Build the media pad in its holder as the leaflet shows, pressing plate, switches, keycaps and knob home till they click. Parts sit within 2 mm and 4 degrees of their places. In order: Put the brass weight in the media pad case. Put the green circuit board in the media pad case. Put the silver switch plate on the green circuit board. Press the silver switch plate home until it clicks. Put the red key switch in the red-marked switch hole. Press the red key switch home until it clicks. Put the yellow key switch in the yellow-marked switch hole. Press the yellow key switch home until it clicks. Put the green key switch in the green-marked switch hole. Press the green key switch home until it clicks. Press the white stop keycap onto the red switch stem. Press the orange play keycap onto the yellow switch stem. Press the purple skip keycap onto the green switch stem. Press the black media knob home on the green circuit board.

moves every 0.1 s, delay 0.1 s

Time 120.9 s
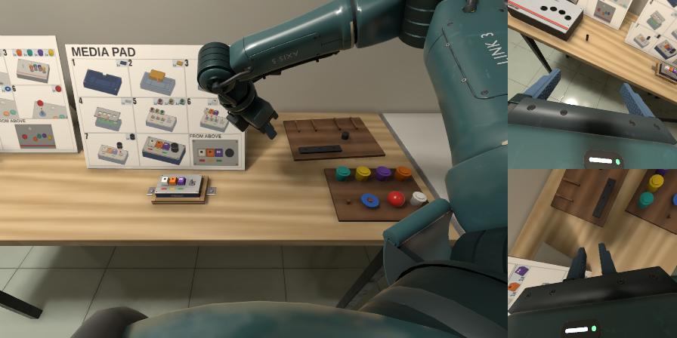C545 R511586366540584537567500426024e559515334 L371565270482564574597500524110e390581175 E471545

R550502521501479499500e568528483
R550504521502479499500e566530476
R550505521502479499500e562530469
R549506521501479499500e556529464
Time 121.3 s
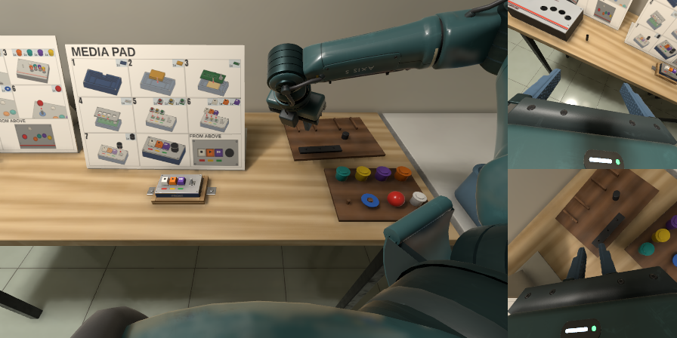C545 R532587376528583549587501450024e587524326 L371565270482564574597500524110e390581175 E471545

R549508521501479499500
R549511520502479499500
R547515519502480499500
R542523517501482499500
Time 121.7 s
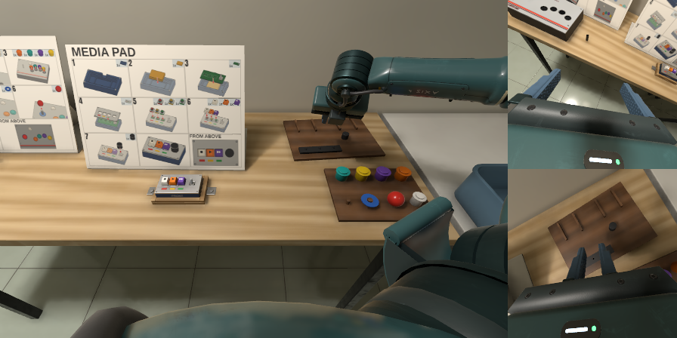C545 R553590385512581557598501479024e608536311 L371565270482564574597500524110e390581175 E471545

R534528514501485500500
R520527507501491500500
R507521502
R500511500
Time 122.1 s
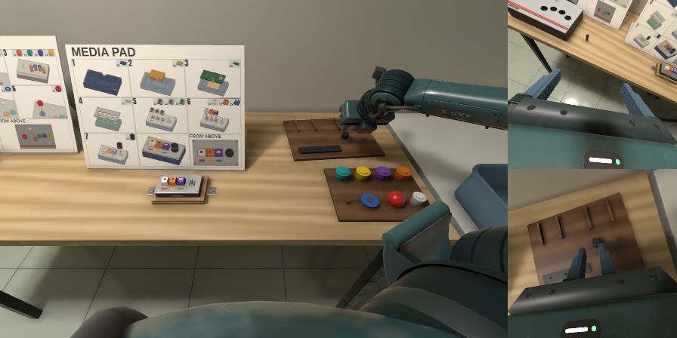C545 R568601390500580560600500500024e615541301 L371565270482564574597500524110e390581175 E471545

hold
hold
R500500500
R500500501500500500503
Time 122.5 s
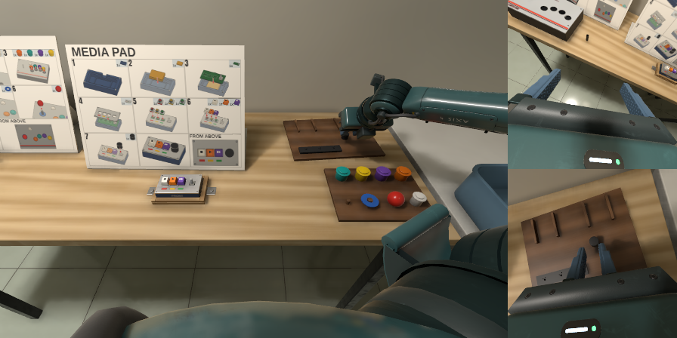C545 R568603390500580560600500500024e615541301 L371565270482564574597500524110e390581175 E471545

R501502508
R502505514
R503510515
R502512512
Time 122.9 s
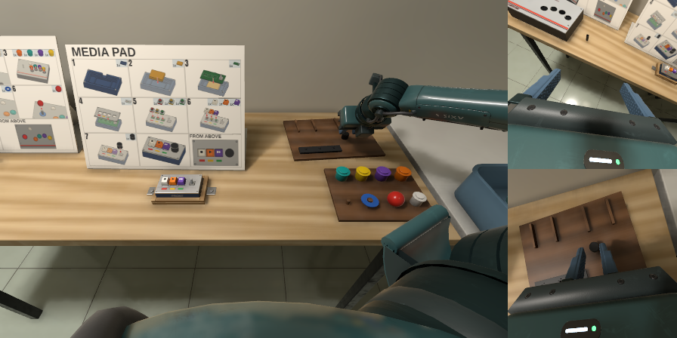C545 R568604394500580560600500500027e613541303 L371565270482564574597500524110e390581175 E471545

R502514507
R501513504
R501510502
R500507501
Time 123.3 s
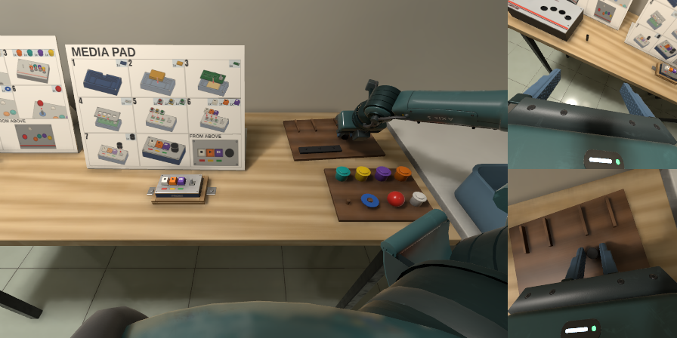C545 R569610397500580560600500500027e611540307 L371565270482564574597500524110e390581175 E471545

hold
hold
hold
R500504500499501500473
hold
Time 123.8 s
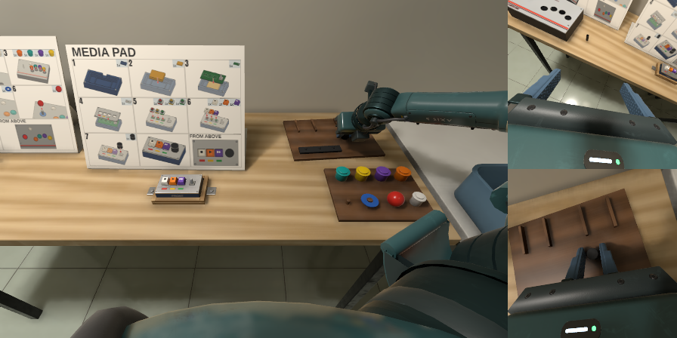C545 R569610398500579561600500500027e610540308 L371565270482564574597500524110e390581175 E471545

hold
hold
hold
hold
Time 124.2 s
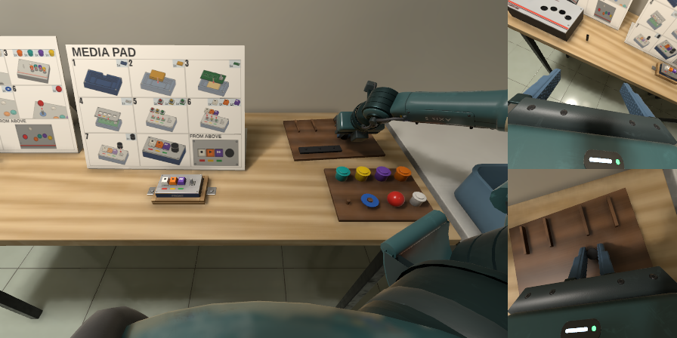C545 R568610398500580561600501499019e610540308 L371566270482564574597500524110e390581175 E471545

hold
hold
R503499499
R503491499
R493480497500497499500
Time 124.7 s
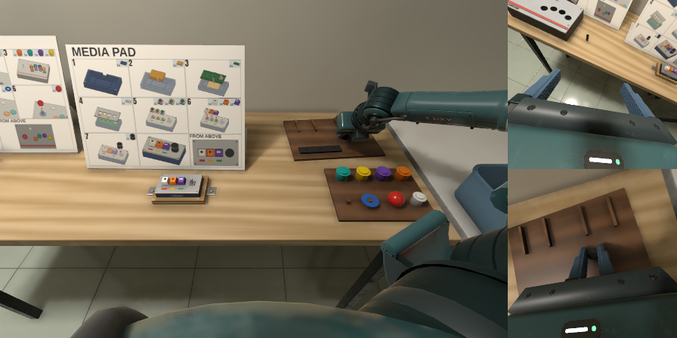C545 R569610397500580560600500499019e610540308 L371565270482564574597500524110e390581175 E471545

R478472491500491500500
R464473484500485500500
R454481479500481500500
R448489477500479500500
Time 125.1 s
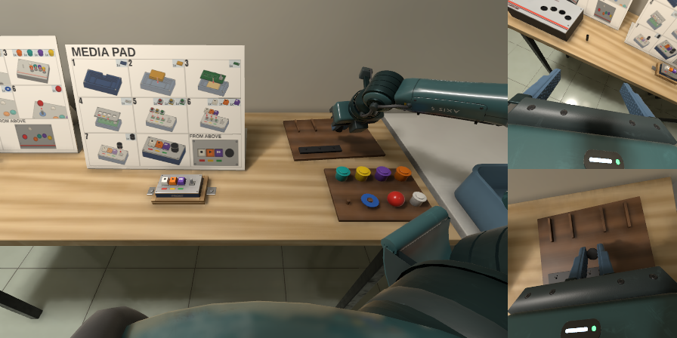C545 R556599391489580559598500518019e612540305 L371565270481564574597500524110e390581175 E471545

R445493475500477501500
R446494474500477501500
R447495474500477500500
R446496474499478500500
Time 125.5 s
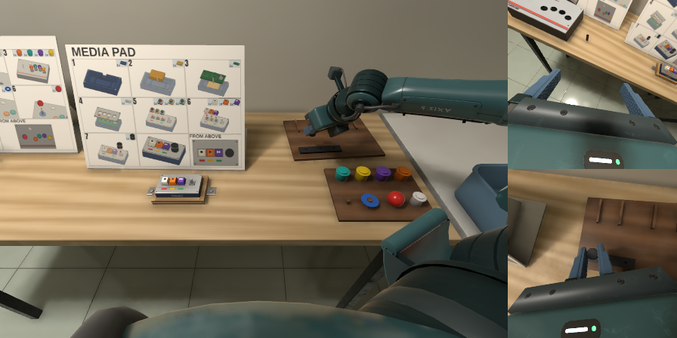C545 R533596380471580553587499549019e609538309 L371565270481564574597500524110e390581175 E471545

R446497474499478501500
R446497473500477501500
R447498473500477501500e478492521
R448498473500477500500e476490522
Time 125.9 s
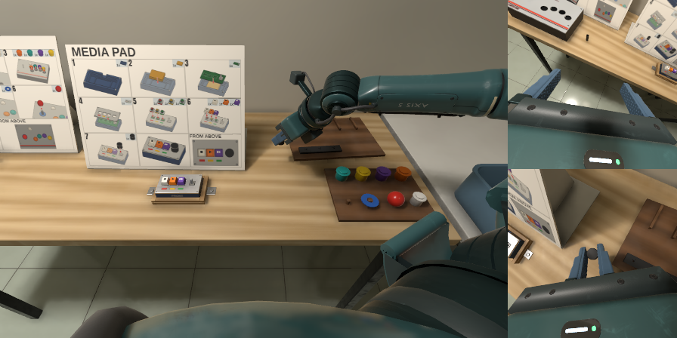C545 R513595370457580542570500572019e604537315 L371565270481564574597500524110e390581175 E471545

R448498473500477500500e472490523
R447499473499478500500e468492524
R448499473499478501500e465494523
R448500472500477501500e462495522
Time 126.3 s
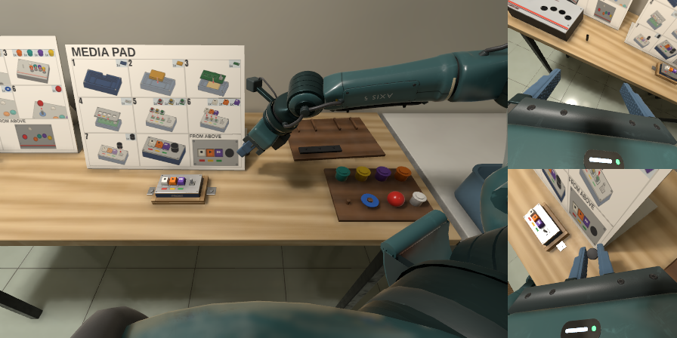C545 R490594359446580526543500590019e593533324 L371565270481564574597500524110e390581175 E471545

R449500472500477501500e461495520
R450501473500478500500e459496518
R451502473500479500500
R463506479500484501500
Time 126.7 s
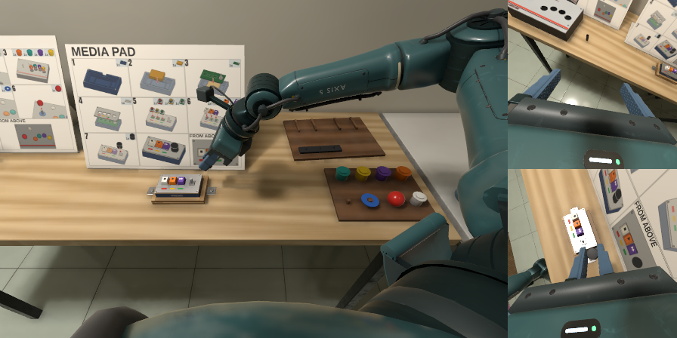C545 R466594346440580504507500600019e571530335 L372565270482564574597500524110e390580175 E471545

R482512490500492501500
R496514498
R501509501500500500500
R501504501
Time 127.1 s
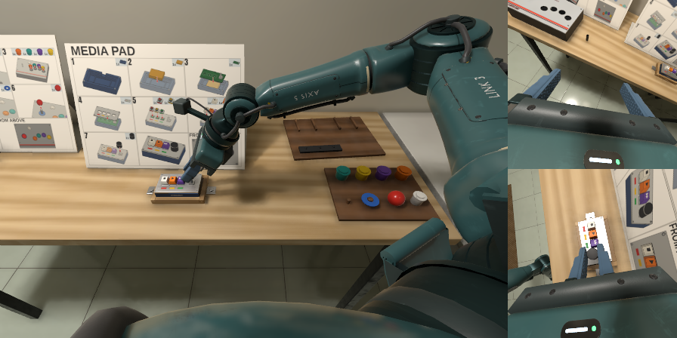C545 R462599343439579500500500600019e567533336 L371565270481564574597500524110e390580175 E471545

hold
hold
hold
R499499502
R498499503
